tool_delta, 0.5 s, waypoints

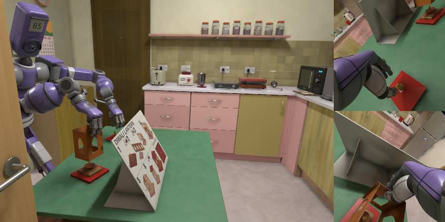R -298 332 881, 2 100 0, 93 -2 -37, 0, tips 15 39 124, 21 49 125, 4 50 125, -12 48 122. L -316 449 1310, 0 100 0, -74 1 68, 33, tips 15 -23 124, 21 -71 125, 4 -71 125, -12 -71 122. Base. Camera 1303, 1 25 97, 100 -2 0

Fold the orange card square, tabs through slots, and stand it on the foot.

R499500531500499504500t502525489i498479488m500497499r500496498 L502502511500500500499t500499500i500500500 B500500500
